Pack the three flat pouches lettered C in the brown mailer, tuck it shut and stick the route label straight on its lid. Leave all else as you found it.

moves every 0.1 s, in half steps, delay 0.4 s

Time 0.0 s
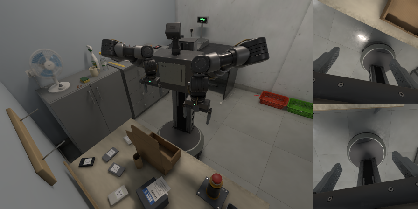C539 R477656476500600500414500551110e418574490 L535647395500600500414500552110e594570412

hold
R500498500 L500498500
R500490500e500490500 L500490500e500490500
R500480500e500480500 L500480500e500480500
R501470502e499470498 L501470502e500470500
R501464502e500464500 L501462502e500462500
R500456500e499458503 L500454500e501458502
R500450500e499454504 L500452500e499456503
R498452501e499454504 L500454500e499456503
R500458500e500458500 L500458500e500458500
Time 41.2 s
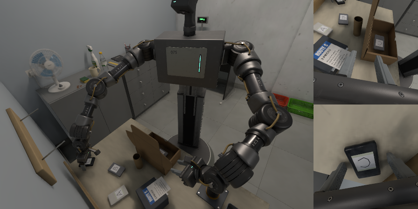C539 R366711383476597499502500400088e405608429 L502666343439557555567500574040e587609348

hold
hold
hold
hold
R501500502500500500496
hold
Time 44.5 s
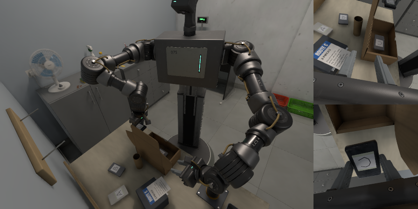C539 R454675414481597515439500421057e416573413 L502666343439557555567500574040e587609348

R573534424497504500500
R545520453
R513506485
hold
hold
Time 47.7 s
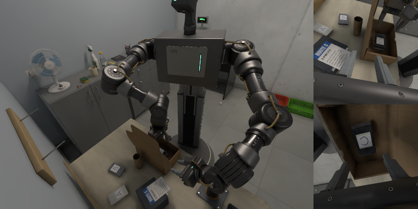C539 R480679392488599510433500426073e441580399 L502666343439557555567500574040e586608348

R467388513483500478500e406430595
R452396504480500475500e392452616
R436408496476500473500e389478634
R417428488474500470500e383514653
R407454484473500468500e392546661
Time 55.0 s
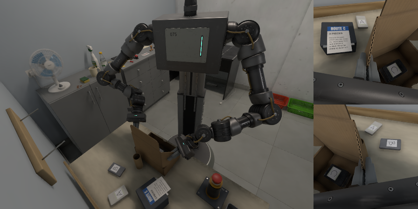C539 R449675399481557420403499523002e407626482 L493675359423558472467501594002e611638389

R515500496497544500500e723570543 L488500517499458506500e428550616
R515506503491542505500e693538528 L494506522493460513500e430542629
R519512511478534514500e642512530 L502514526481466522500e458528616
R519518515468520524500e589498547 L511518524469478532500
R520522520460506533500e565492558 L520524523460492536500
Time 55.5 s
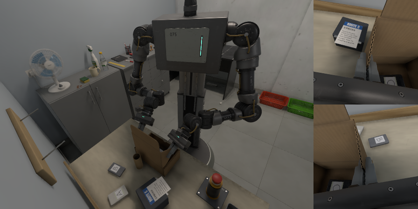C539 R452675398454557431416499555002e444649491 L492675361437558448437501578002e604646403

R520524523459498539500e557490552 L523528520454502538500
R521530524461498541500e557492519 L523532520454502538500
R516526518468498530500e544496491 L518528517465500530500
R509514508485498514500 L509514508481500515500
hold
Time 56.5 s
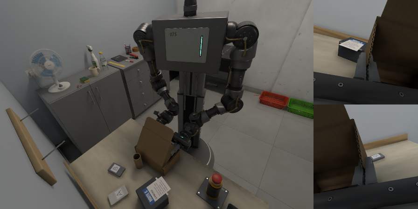C539 R460683404431500428428502569002e488652503 L497683370435501424424498565002e597653432

R500500500502500499527
L501500502
hold
hold
hold
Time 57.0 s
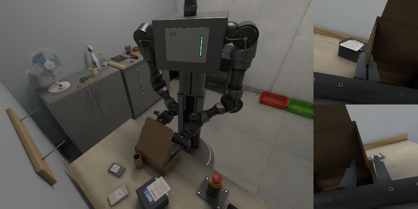C539 R460683404431500428428502569042e488652503 L497683370435500424424499565002e596653432

R513500513
R531500534
R539492548502488499500e502486562
R533478553505468496500e438482603
R513464546510446493500e359472616
R490456530513432490500e297454601
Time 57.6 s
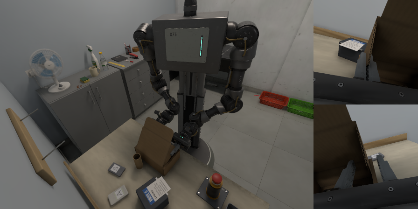C539 R461683406431500428428502569047e488651504 L497683370435500424424499565002e596653432

R476452518515424493500e263430566
R473452511519422495500
R470452503524422499500
R460452491532424503500
R446456476543430507500
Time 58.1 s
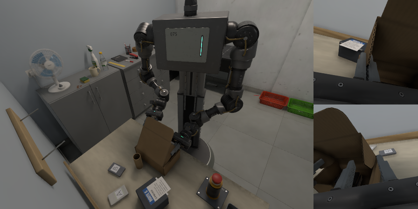C539 R466675417467510406406503534047e464645527 L497683370435500424424499565002e596653432

R437466458550446512500
R434478444549464518500
R445480439550476522500
R461482439548484523500
R471482439547486525500
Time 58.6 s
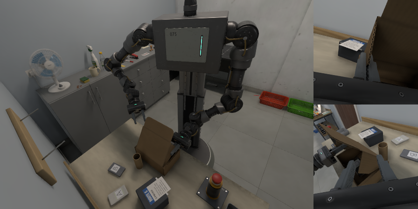C539 R455663414529539413405502469047e404612522 L497683370435500424424499565002e596653432

R499480443546482527500
R528474448546480530500
R553468454544478531500e534468272
R578462463542476531500e554426262
R595460472539476531500e577388269
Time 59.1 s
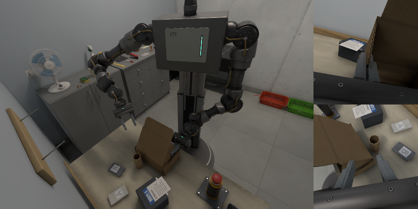C539 R445659399532577445413502452047e388599494 L497683370435500424424499565002e596653432

R601462477534476532500e604372291
R594472481530478530500e624380326
R582500485525482526500e621412372
R562524495517488519500e605454414
R541528511507494510500e564480456
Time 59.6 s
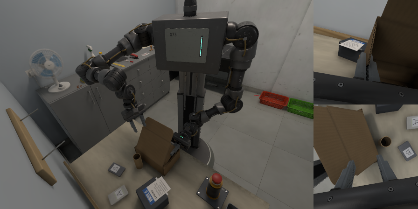C539 R463651390516597483424501435047e399586437 L497683370435500424424499565002e596654432

R527528522e528486481
R520530525e519492488
R517536522498500501500e523500487
R515540516494498505500e529504485
R512544509490498507500e535508483
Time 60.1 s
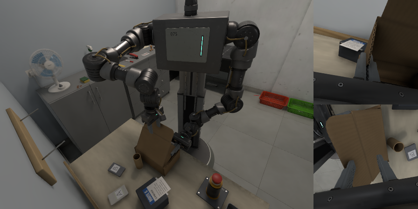C539 R480653389499600500433500426047e426567407 L497683370435500424424499565002e596653432

R504546502489500509500e530518487
R496546495492500506500
R489544489498500501500
R482542483505500496500
R477540477510500490500
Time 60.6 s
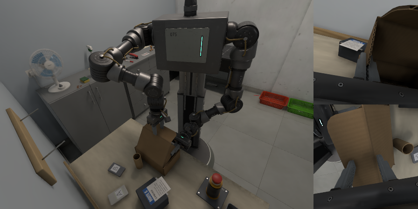C539 R484664393495600494433492426047e434567402 L497684370435500424424499565002e596653432

R477532477511500489500e469534522
R485520487
hold
hold
R500502500500502500503 L502496503500500503528
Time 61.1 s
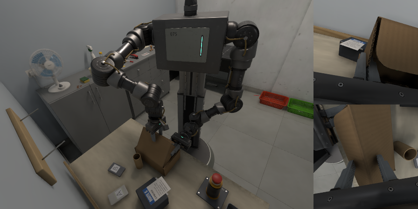C539 R481672389498600498433498426048e432572404 L497684370435501424424499565002e596653432

hold
hold
hold
hold
R499502498
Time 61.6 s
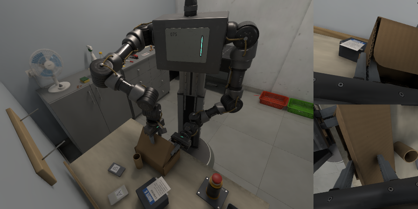C539 R480674388500600501433501426052e429575406 L497683370436500423423499564016e596654432

L501502502500502500500
L517502519503514498500
L539500544505528494500
L550500555508540491500
R502502499498500501500 L552500554509548488500
R506512505490500507500 L549498528511548484500
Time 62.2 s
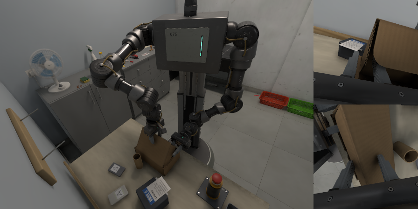C539 R480674388500600500433501426051e429575406 L497683370435500424424498565030e596654432

R513522513481500517500 L546494497510542480500
R515528516476500524500 L542488463510532477500
R515530516474500525500 L538484441509522473500
R514532515473500524500e586526474 L518484445500520464500
R511532514473500524500e606522474 L496488462487526454500
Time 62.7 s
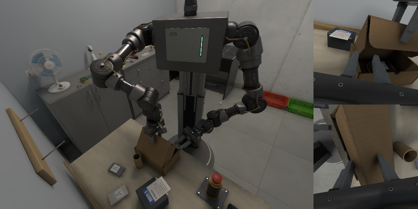C539 R480674389498600498433497426052e430576406 L509683382414512451451498587030e625647419

R509532511473500524500e611534483 L488490471477528450500
R507534510474500522500e610548496 L488490471471528449500
R509530508482500516500 L488490469466526453500
R509526508 L487486467460524458500e458468436
R506518508507500492500 L484484467455522461500
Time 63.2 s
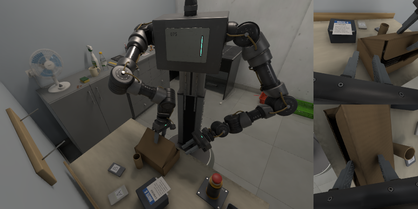C539 R483682393476593474437464431052e452583399 L516680370413540473474508596030e636631394

R503508508521500481500 L485484464450520465500
R501502504529500475500 L484482459448520472500
R501504504531500471500e394482516 L480478455446520479500
R504506505531500471500 L478474451445522487500
R504510505529500472500 L476470453444524493500
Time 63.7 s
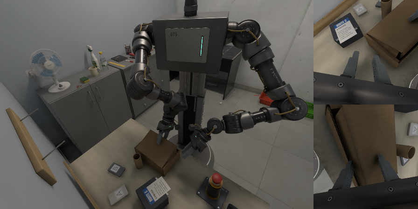C539 R486689395468588465441453435052e463590399 L512676361431565470510550586030e625622375

R505516504528500474500 L475468451442528500500
R504524502524500476500 L475468451445528504500
R503520500516500485500 L483476465462520506500
hold
R500502500502500499500
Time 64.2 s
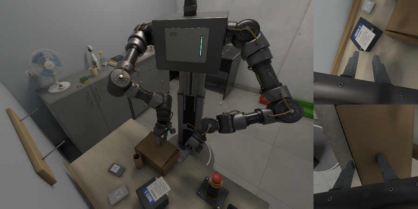C539 R486690396489599488434484427051e444587402 L507670350433557454532579551030e620622372

L501500502
R500500500 L498502501500500500514
R495490504 L487530503e481512505
R487476510498500501500 L476564506e461528515
R465470520 L472584506e453538524
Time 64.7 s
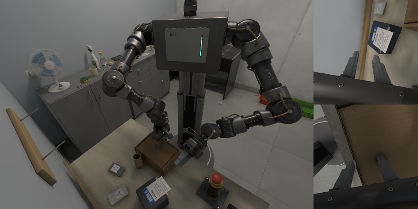C539 R487694396500600500433500426051e438589406 L504665343424542450535591523030e620622372

R435472530498500501500 L475588504e454538528
R416470532498500501500 L484558502e469524519
R408464531
R406470529 L500502500
R402480527
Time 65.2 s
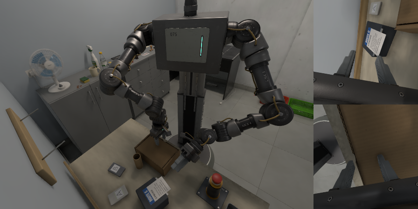C539 R483690398499600499433499426051e434585406 L500677343424542450535591523044e613627375

R401488526498500501500
R404494526e424490579
R432498520e448500560
R473500508e480504526
hold
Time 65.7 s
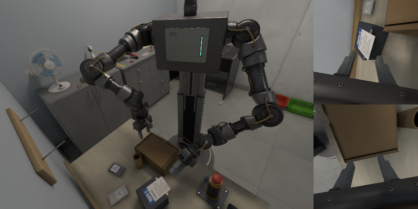C539 R456682407499600498433498426051e407576423 L498684344424542450535591523044e609630377

hold
hold
hold
hold
R498500501 L497498502
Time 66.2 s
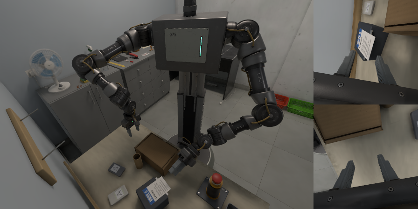C539 R445681410498600498433497426051e400576432 L498684344424542450535591523044e609630377

hold
hold
hold
hold
L478512484
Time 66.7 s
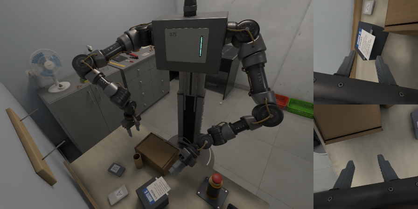C539 R445681410498600498433497426051e400576431 L497684344424542450535591523044e609630377

L457524470
L454526470
L464522477
L471518482
R501500502 L475512484
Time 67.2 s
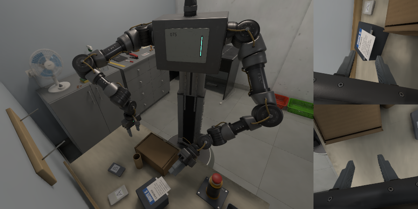C539 R445681410498600498433497426051e400576431 L496685343424542450535591523044e607631377

L485506491
hold
L500500500
hold
hold
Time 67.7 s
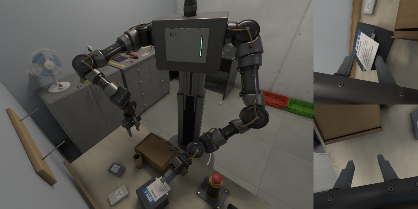C539 R445681410498600498433497426051e400576431 L486691336424542450535591523044e594632378

hold
hold
L502500499
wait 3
L500500500500500500460
L500500500500500500460
